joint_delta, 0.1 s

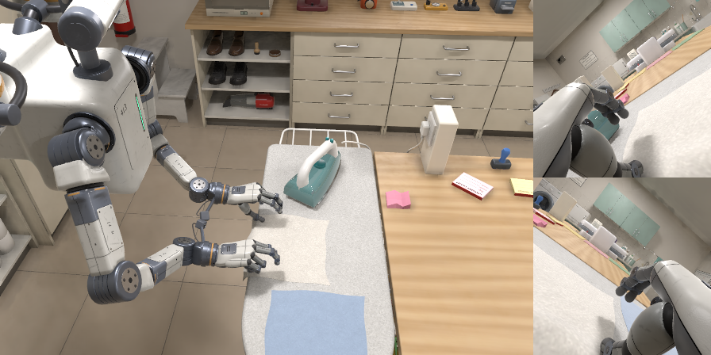R joints 20 38 -86 94 -66 -67 118, 414 -97 916, 68 5 -73, 73 6 68, 55, tips 16 13 124, 24 82 125, 6 82 125, -10 40 66, -21 39 60. L joints -14 17 -38 95 -88 -41 104, 407 92 915, 66 2 -75, -75 -4 -66, 54, tips 15 -13 124, 24 -82 126, 7 -82 125, -10 -40 66, -22 -39 59. Torso joints 744. Camera 507 -838 1875, -9 75 -66, 100 10 -2

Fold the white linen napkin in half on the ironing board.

R496501497498499500502512t499488500i500500500m500500500r500501501l500500500 L498500497498495497504507t500507500i500500500m500500500r500500500l500500500
